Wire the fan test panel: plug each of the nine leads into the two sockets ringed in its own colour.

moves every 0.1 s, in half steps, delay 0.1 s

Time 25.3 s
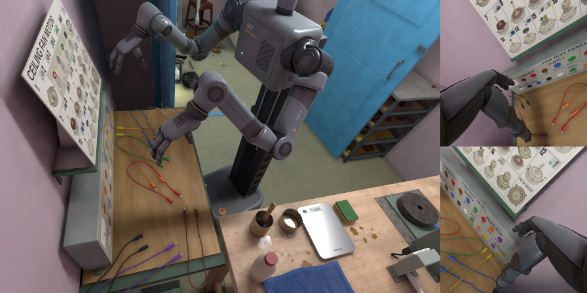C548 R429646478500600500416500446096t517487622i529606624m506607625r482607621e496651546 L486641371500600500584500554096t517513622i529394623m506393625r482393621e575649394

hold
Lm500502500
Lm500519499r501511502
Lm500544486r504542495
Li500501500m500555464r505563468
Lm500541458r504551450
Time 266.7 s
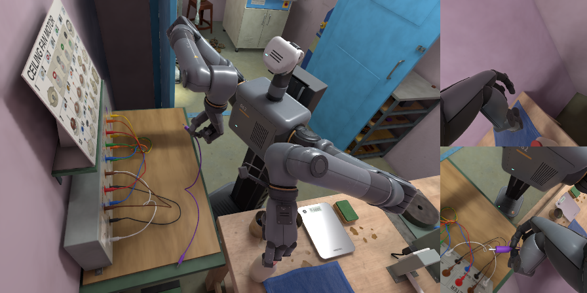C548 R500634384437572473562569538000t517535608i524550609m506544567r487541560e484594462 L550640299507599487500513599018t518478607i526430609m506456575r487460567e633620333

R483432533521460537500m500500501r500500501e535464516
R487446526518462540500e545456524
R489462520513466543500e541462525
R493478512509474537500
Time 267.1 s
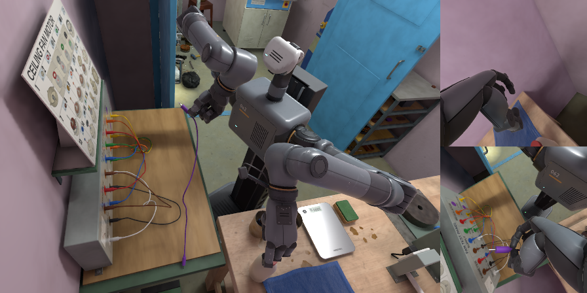C548 R497622389427556462526576560000t516535607i524549609m506544568r487541561e492586467 L551640299507599487500513599018t518478607i526430609m506456575r487460567e633620333

R496490507505482528500m500500501r500500501
R498498501502490515500
hold
Rm500500499r500500499
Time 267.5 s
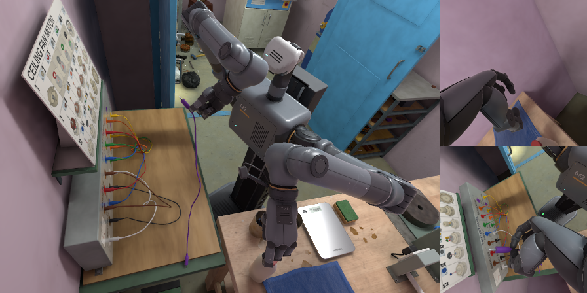C548 R496620390424547456511577563000t516535607i524549609m506544569r487541561e494584468 L550640299507599487500513599018t518478607i526430609m506456575r487460567e633620333

Rm500500498r500500498
hold
B500500499
B500500494
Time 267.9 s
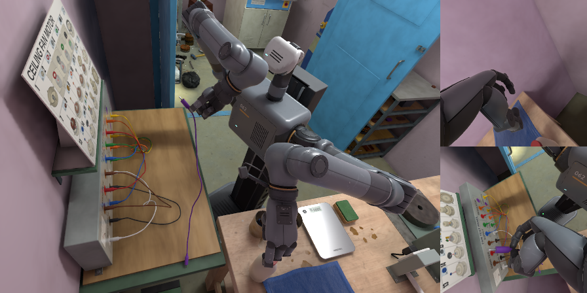C548 R496620390424547456511577563000t516535607i524549609m506544567r487541560e494584468 L551640299507599487500513599018t518478607i526430609m506456575r487460567e633620333

B500500483
B500500469
R497500503 B500500457
R497500505500500500500 L495498505 B500500447
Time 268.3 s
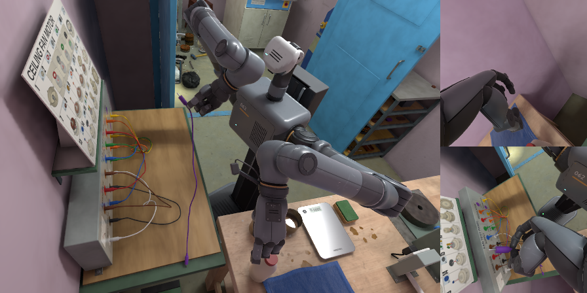C548 R492620396420547462516577562000t516535607i524549609m506544567r487541560e496584475 L539641302506599486508513599018t518478607i526430609m506456575r487460567e624620329

B500500439
L498500501 B500500432
R499498502 B500500427
L499500502 B500500423
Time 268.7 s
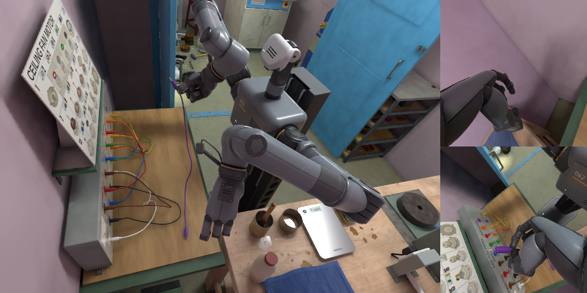C548 R483620416414547479528576558000t516535607i524549609m506544567r487541560e503584492 L511641314503599485527513595018t518478607i526430609m506456575r487460567e599620324

B500500422
B500500422
B500500425
B500500429
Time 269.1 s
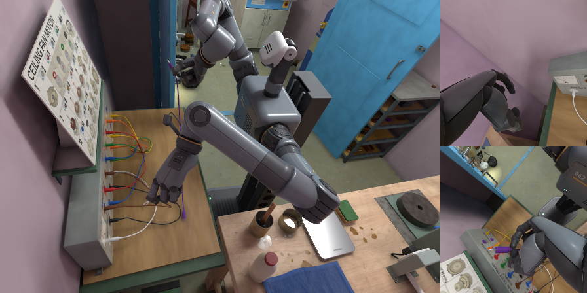C548 R478620440412547499541577550000t516535607i524549609m506544567r487541560e515584510 L481641335500599485548513586018t518478607i526430609m506456575r487460567e570620324

B500500436
B500500444
B500500454
L503500497 B500500465
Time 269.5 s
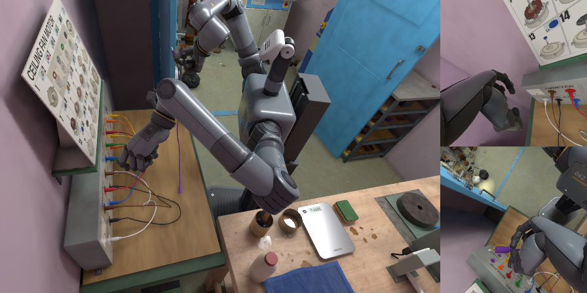C548 R479620459413547514549577542000t516535607i524549609m506544567r487541560e527584521 L464640355497599485563513577018t518478607i526430609m506456575r487460567e549620328

R501500496 B500500477
B500500489
L501500496
L501500496
